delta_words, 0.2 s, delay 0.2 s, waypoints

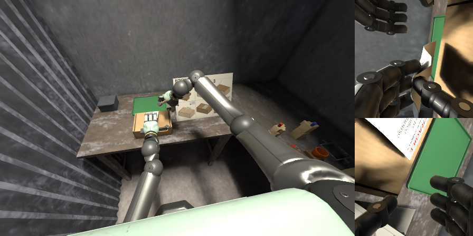R -74 514 561, -40 82 42, -56 -58 59, 39, tips 0 -29 145, 23 28 146, 0 28 147, -23 27 147. L -149 512 460, -14 17 98, 2 99 -17, 0, tips 0 7 145, 23 -1 146, 0 -7 147, -23 -5 145. Base. Camera 675, 0 75 66, 100 0 0

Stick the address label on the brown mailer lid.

R left 1 tipaway 1 tipleft 1 open 1t500500500i500500500m500500500r500500500 L right 6 down 2 away 1 tipaway 0 open 1t500497499i500501499m500504498r500500500 B501500500
